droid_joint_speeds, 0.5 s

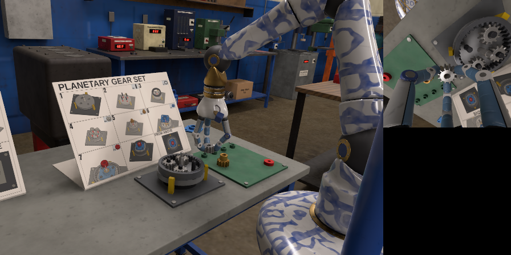R joints 22 24 52 114 -24 53 2, 435 143 97, 0 0 -100, 76 65 0, 32, tips 0 -24 146, 21 12 146, -21 12 146. Torso joints 505. Base. Camera -279 599 444, 83 -46 -33, -46 -89 7

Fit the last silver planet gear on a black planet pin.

[-0.27, 0.04, 0.02, -0.01, -0.04, -0.01, 0.15, 0.88, 0.000, 0.000, 0.000, 0.000, 0.000, 0.000, 0.000, 0.000, 0.000, 0.000, 0.000, 0.000, 0.000]
